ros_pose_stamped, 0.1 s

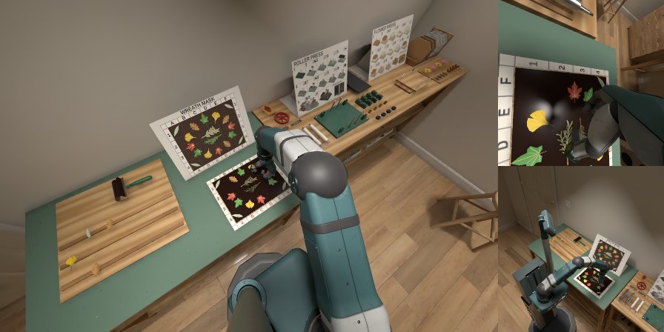R 213 527 48, -51 19 -84, 53 -69 -49, 25, tips 17 19 106, 16 75 107, 7 43 74. Base. Head 58 60. Camera -25 230 788, 27 42 -87, 85 -53 0
pose: {position: {x: 0.2126, y: 0.5270, z: 0.0477}, orientation: {x: -0.895, y: -0.343, z: 0.214, w: 0.190}}
gripper: {position: 0.0249}
thumb: {thumb_x: 0.0166, thumb_y: 0.0191, thumb_z: 0.1064}
index: {index_x: 0.0164, index_y: 0.0745, index_z: 0.1073}
middle: {middle_x: 0.0066, middle_y: 0.0434, middle_z: 0.0737}
base: {forward: 0.0000, left: 0.0000, turn_left: 0.000}
head: {pan: 1.012, tilt: 1.047}

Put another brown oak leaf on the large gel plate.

pose: {position: {x: 0.2127, y: 0.5272, z: 0.0478}, orientation: {x: -0.895, y: -0.342, z: 0.214, w: 0.190}}
gripper: {position: 0.0252}
thumb: {thumb_x: 0.0158, thumb_y: 0.0186, thumb_z: 0.1068}
middle: {middle_x: 0.0066, middle_y: 0.0435, middle_z: 0.0734}
base: {forward: -0.0106, left: 0.0000, turn_left: 0.002}
head: {pan: 1.010, tilt: 1.047}
